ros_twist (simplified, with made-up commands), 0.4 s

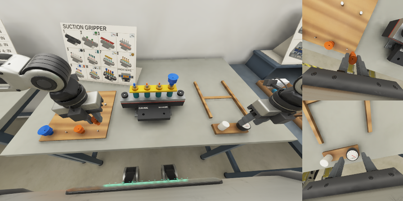R 271 -403 59, 0 0 -100, 0 -100 0, 53. L 299 194 88, 1 0 -100, 15 -99 0, 22. Base. Head -3 52. Camera 115 -4 425, 61 -3 -79, -5 -100 0

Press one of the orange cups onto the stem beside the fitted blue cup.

right_twist: {linear: {x: 0.000, y: 0.000, z: 0.000}, angular: {x: 0.00, y: 0.00, z: 0.00}}
right_gripper: {position: 0.053}
left_twist: {linear: {x: 0.081, y: -0.175, z: 0.141}, angular: {x: 0.01, y: 0.01, z: 0.51}}
left_gripper: {position: 0.019}
cmd_vel: {linear: {x: 0.000, y: 0.000}, angular: {z: 0.000}}
head: {pan: 0.00, tilt: 0.00}
